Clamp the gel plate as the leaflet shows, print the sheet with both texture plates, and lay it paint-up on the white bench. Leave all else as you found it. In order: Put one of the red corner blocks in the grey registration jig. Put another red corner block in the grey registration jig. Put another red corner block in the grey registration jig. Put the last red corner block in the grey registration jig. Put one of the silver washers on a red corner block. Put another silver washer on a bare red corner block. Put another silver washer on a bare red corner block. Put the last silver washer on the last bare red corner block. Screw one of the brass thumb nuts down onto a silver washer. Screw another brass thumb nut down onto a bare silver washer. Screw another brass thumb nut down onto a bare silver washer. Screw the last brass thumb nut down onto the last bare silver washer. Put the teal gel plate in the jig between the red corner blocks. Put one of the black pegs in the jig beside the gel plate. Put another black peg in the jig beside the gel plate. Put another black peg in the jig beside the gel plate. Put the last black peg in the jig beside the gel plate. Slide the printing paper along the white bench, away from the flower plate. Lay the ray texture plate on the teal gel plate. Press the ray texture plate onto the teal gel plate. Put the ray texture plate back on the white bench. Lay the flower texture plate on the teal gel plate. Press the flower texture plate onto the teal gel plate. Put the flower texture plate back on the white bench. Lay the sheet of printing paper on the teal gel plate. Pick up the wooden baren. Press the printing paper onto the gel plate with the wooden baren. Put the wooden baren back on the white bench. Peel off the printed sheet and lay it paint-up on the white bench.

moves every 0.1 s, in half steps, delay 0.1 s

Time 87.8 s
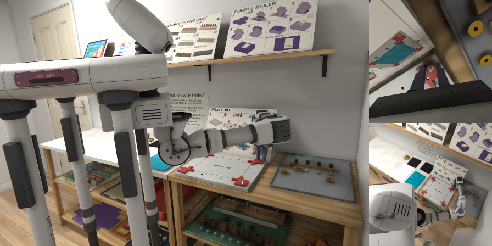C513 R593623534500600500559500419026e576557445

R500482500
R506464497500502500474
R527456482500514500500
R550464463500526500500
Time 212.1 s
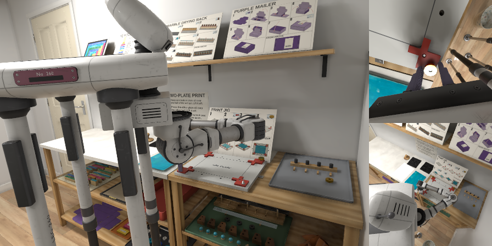C513 R486623521500600500527500404037e566564478

R500500500500394500500e500496500
R500500500500394500500
R500500500501394499500
R500500500501394499500
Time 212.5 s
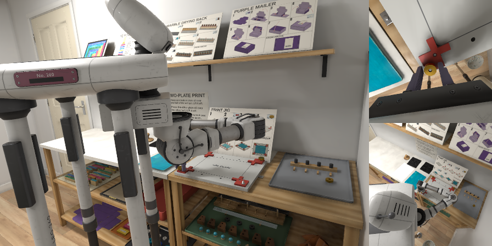C513 R486623521500600500582500443037e566562479

R500500500500394500500
R500500500499394499500
R500500500500394500500e499504501
R500500500500394500500
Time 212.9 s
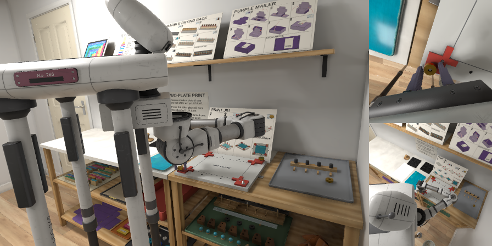C513 R486623521500600500596500527037e566561479

R501500501500400500480
R500500500501436499500
hold
hold
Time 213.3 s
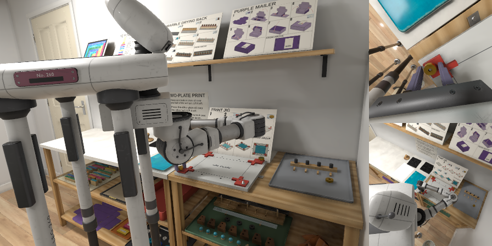C513 R486623521500600501579500561029e566561479

hold
hold
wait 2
R501500501500544500500
R501500501499588501500e500506503
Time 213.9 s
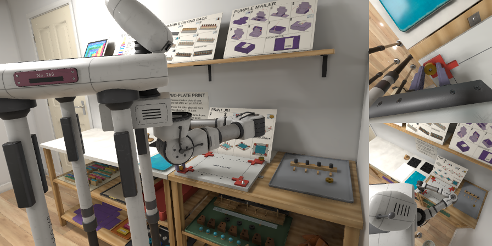C513 R486623521500600500586500551029e566561479

R501500501499608501500
R501500501500610500500
R501500501500610500500e501510499
R501500501500610500500
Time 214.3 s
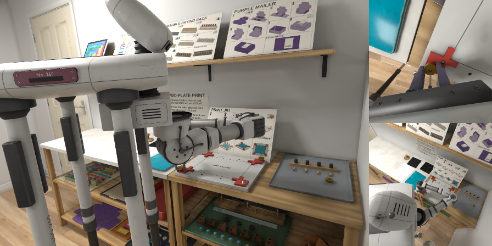C513 R486623521500600500599500484028e566562479

R501500501500610500500
R501500501500610500500
R501500501500610500500
R501500501501610501500
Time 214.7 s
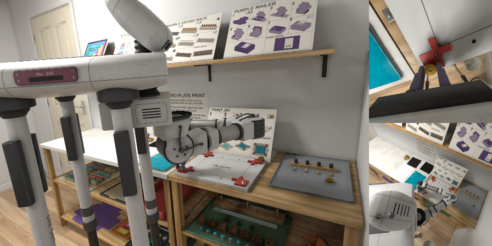C513 R486623521500600500549500413028e566563479

R501500501501610501500e500510497
R503500500500610500500
R503500500500610500500
R503500500500610500500
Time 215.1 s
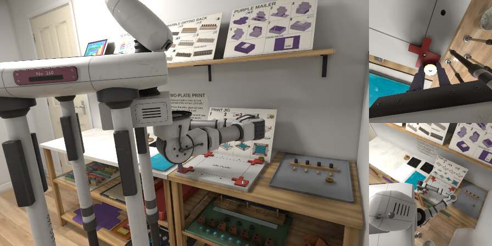C513 R486623521500600500481500402028e566564479

R503500500500610500500
R503500500500610500500e497510500
R503500500500610500500
R503500500500608500500
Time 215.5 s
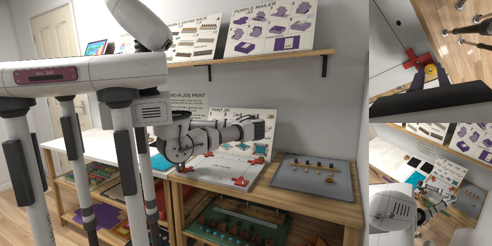C513 R486623521500600500416500446028e566566478

R503500500499608501500
R503500500499610501500
R503500500500610500500
R503498500500610500500
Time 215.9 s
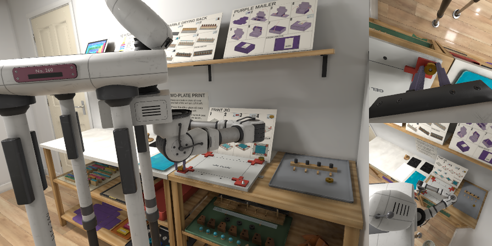C513 R486623521500600500403500523028e566567478

R501498501500610500500
R500498500500610500500
R501498501500610500500
R500500500500602500500
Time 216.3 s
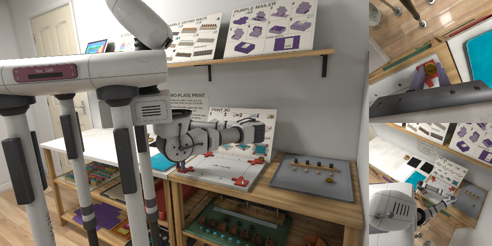C513 R486623521500600500457500590029e566568478

R500500500500566500500
hold
hold
hold
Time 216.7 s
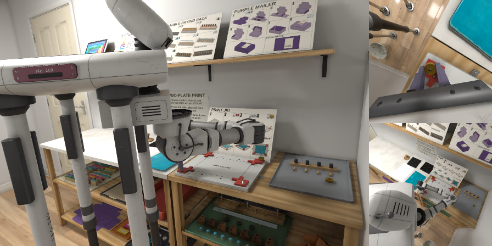C513 R486623521500600500485500599027e566568478

R500500500501532501500
R500500500501558501500
R500500500500546500500
R500500500500520500500
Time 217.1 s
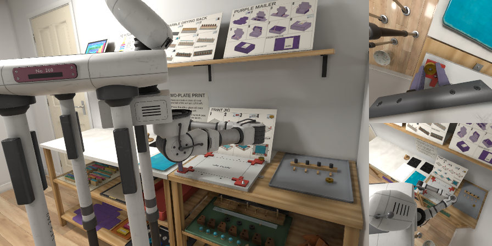C513 R486623521500600500508500600028e566569478

hold
hold
R500500500500502500510
hold
hold
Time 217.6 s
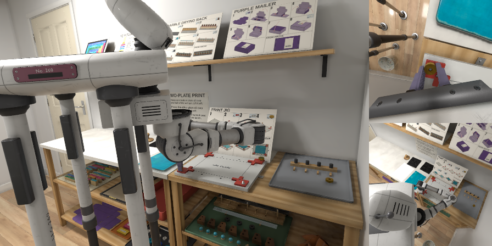C513 R486623521500600500512500599028e566569478

hold
hold
hold
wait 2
R500482500e498498504
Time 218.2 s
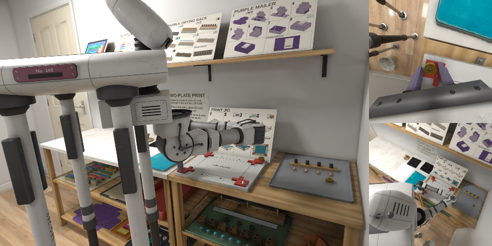C513 R486623521500600500513500599038e566569478

R506464500500500500506e506488497
R531456492500498500500e516486471
R563462482500494500500
R587480475500490500500
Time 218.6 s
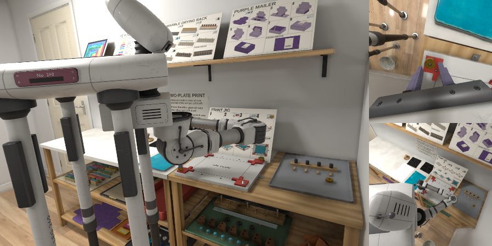C513 R493615519500600500511500599044e569566472

R600494471500490500500
R605498471500490500500e531508385
R604500470499488499500e521512392
R604500470499488499500
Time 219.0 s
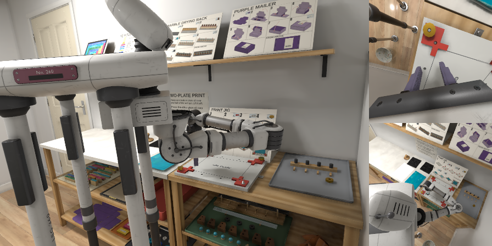C513 R514614513500600500503500600044e576568448

R605500471499490499500
R605500471500490500500
R604500470500488500500e495482408
R604500470499488499500e493466415
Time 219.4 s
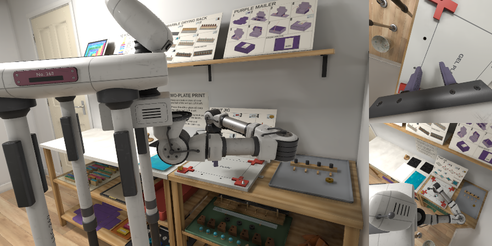C513 R537614507499600500494500600044e576567426

R604500470500490497500e489476428
R602500471501490499500
R605500471500490500500
R604502470499490499500
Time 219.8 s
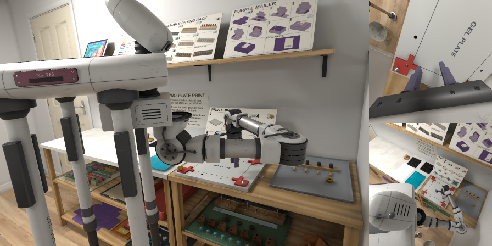C513 R559614501499600500487499599044e574564411

R604502470499488499500
R604500470500488500500
R604500470500490500500
R604500470499490499500
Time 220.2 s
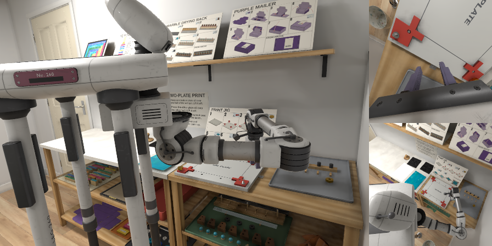C513 R582614494499600500479500598044e572564405

R604502473500488497500e497504494
R604502473500488497500
R604502470500490500500
R604500470500490500500
